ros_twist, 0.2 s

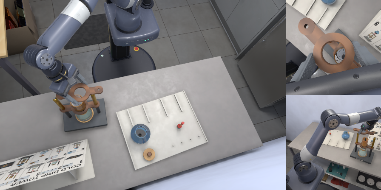R 522 -329 324, 23 33 -92, 82 -57 0, 79. Base. Camera 878 -243 1103, -33 19 -92, 28 95 9

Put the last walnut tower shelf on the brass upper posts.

twist: {linear: {x: -0.009, y: -0.101, z: -0.021}, angular: {x: 0.00, y: 0.01, z: -0.04}}
gripper: {position: 0.069}
cmd_vel: {linear: {x: 0.000, y: 0.000}, angular: {z: 0.00}}
